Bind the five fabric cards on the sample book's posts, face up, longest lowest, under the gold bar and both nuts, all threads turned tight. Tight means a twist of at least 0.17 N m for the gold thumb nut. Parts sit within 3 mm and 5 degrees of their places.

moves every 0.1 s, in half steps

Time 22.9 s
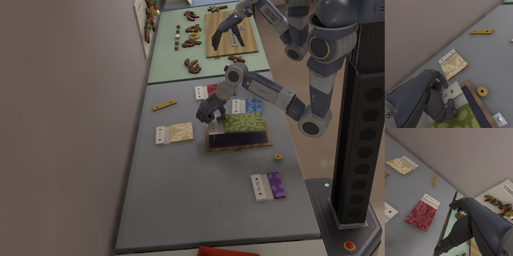C536 R512683637500600500400500502096t515488623i521606624m504606625r487607622l472604602e585691629 L486715545505600503600495498017t517475607i517432608m506455563r490456556l478458551e571696505

hold
L501500497498500501500
hold
hold
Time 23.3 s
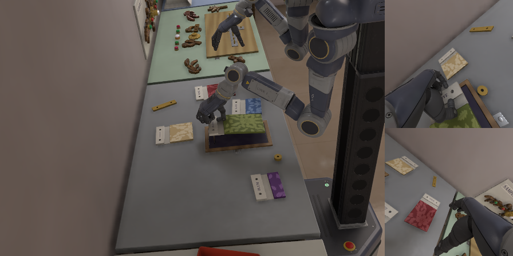C536 R512684637500600500400500502096t515488623i521606624m504606625r487607622l472604602e585691629 L486716545505600500600495498017t517475607i517432608m506455563r490456556l478458551e571696506

L502492499
L502486499
L502482499
L501480497
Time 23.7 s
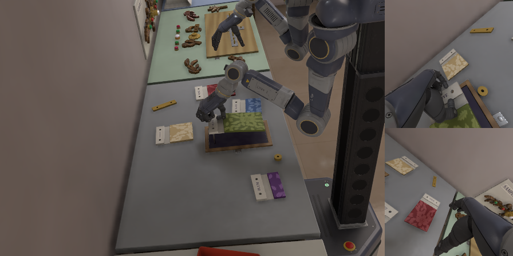C536 R512683637500600500400500502096t515488623i521606624m504606625r487607622l472604602e585691629 L486714545505600501600495498017t517475607i517432608m506455563r490456556l478458551e570696507

L501482497
L502484499
L502490499
L503496497
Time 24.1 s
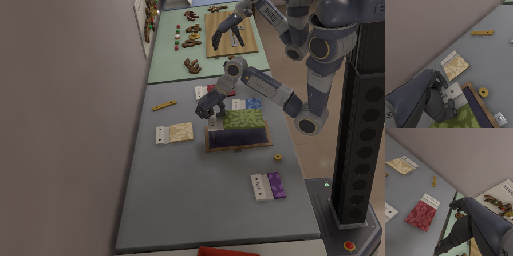C536 R512683637500600500400500502096t515488623i521606624m504606625r487607622l472604602e585691629 L486710545505600501600495498017t517475607i517432608m506455563r490456556l478458551e569695508

L510498487502500499500
L517500473506500500500
L529500455510500498500
L539500442512500497500
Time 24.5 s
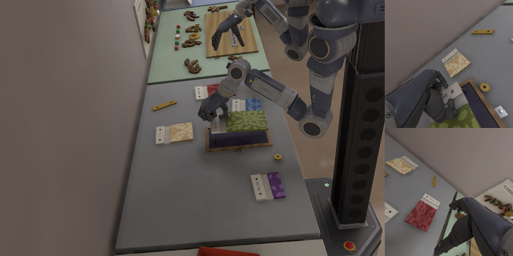C536 R512684637500600500400500502096t515488623i521606624m504606625r487607622l472604602e585691629 L489711540506600505600495498017t517475607i517432608m506455563r490456556l478458551e573696503

L543500438512498497500
L540500442513498499500
L532500454510500498500
L523500466506500498500
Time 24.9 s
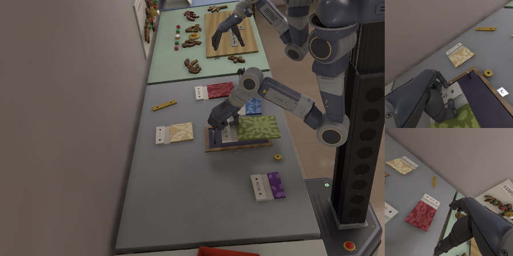C536 R512683637500600500400500502096t515488623i521606624m504606625r487607622l472604602e585691629 L498711528507599513600494498017t517475607i517432608m506455563r490456556l478458551e583696492

L510500483
L505500496502500499500
hold
L502498499
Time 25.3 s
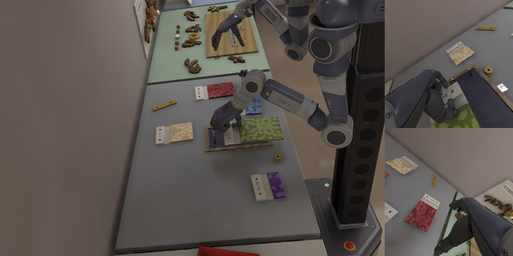C536 R512683637500600500400500502096t515488623i521606624m504606625r487607622l472604602e585691629 L499711526507599515600493498017t517475607i517432608m506455563r490456556l478458551e584696490

L500498500
L495500504
L492502512498500501500
L485502526496500502500
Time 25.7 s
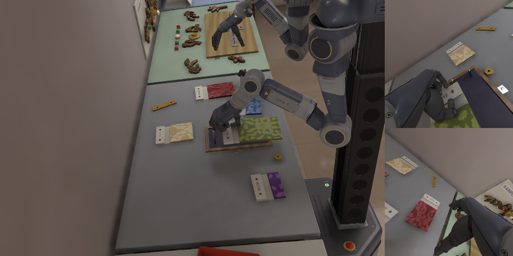C536 R512683637500600500400500502096t515488623i521606624m504606625r487607622l472604602e585691629 L498711527507599515600493498017t517475607i517432608m506455563r490456556l478458551e583696491

L475502539496500502500
L468504548496502502500
L465504552496502502500
L469504550496500502500
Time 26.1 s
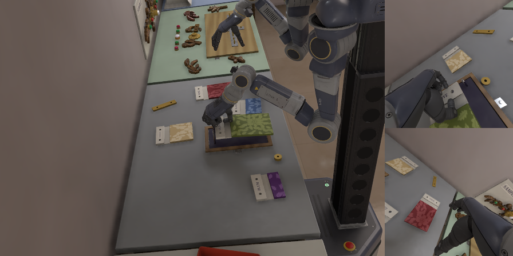C536 R512683637500600500400500502096t515488623i521606624m504606625r487607622l472604602e585691629 L491712537507599511600494498017t517475607i517432608m506455563r490456556l478458551e575697499

L475502543496500502500
L482502529496500502500
L489500515498500501500
L496500506
